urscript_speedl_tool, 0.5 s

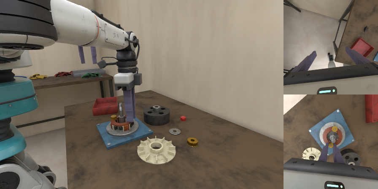R -50 230 485, 0 100 0, 22 -1 98, 20. L -351 52 968, 0 100 0, 78 0 -63, 128. Base. Camera 292, -1 29 96, 100 5 0

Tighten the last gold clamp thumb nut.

speedl(in_tool([0.002, -0.006, 0.000, 0.00, -0.01, 1.67]), a=5) # right
rq_move(186) # right
speedl(in_tool([0.000, 0.000, 0.000, 0.00, 0.00, 0.00]), a=5) # left
rq_move(0) # left
set_base([0.000, 0.000, 0.000])
